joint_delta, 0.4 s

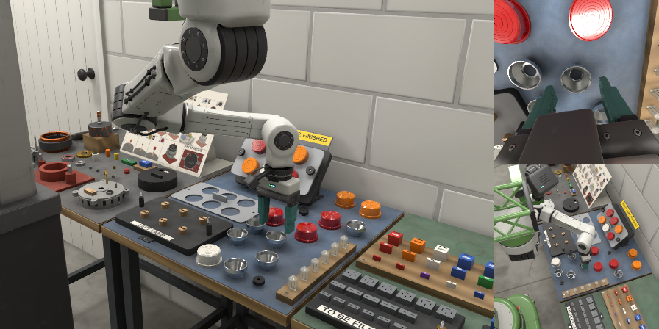R joints -82 66 113 116 -58 -82 -42, 628 87 65, 0 0 -100, 1 -100 0, 67. Torso joints 521. Base. Camera -261 -526 613, 73 58 -35, 63 -78 2

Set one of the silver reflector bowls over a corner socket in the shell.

R499481521469522523514500 B500500500
